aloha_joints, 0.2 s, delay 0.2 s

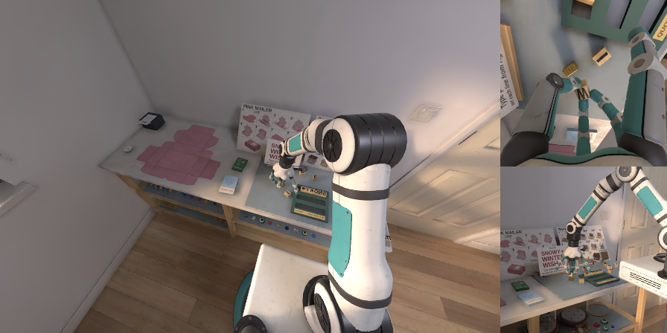R joints -23 34 107 1 39 -118, 529 202 78, -2 1 -100, -76 65 2, 24, tips 0 -20 146, 95 -31 142, 11 15 147, -13 18 147, -95 -31 142. Torso joints 688. Base. Camera 14 211 827, 59 19 -78, 30 -95 0
[-0.398, 0.601, 1.873, 0.023, 0.681, -2.053, 0.15, 0.000, -0.020, 0.146, 0.095, -0.031, 0.142, 0.011, 0.015, 0.147, -0.013, 0.018, 0.147, -0.095, -0.031, 0.142, 0.688, 0.000, 0.000, 0.000]

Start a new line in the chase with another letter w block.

[-0.245, 0.542, 1.953, 0.021, 0.705, -1.450, 0.06, 0.000, -0.015, 0.144, 0.094, -0.030, 0.143, 0.008, 0.014, 0.145, -0.009, 0.011, 0.144, -0.094, -0.030, 0.142, 0.688, 0.000, 0.000, 0.000]
